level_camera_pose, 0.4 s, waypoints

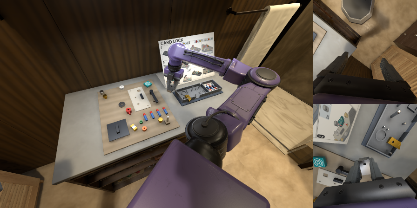R 93 460 532, 0 100 0, 85 0 -52, 29. L -400 322 -14, 0 100 0, -60 0 -80, 94. Base. Head -53 49. Camera 550, 0 76 65, 100 0 0
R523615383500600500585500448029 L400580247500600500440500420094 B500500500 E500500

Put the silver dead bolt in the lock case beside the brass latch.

R550616382500600500600500506000 L400580246500600500440500420094
